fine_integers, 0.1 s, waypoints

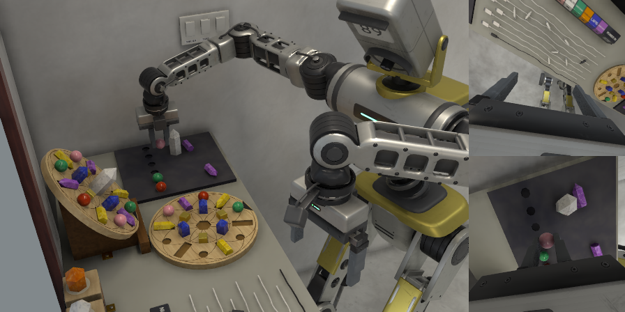R 329 -572 893, -5 -14 -99, -94 34 0, 27. L 470 210 1130, 0 0 -100, 0 -100 0, 110. Base. Camera 931 624 1728, -49 -67 -56, -80 60 -3
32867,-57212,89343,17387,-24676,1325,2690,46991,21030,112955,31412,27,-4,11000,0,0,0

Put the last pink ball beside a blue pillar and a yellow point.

32801,-52122,89775,17269,-24787,1132,0,46963,21049,113059,31408,26,3,11000,20,18,7
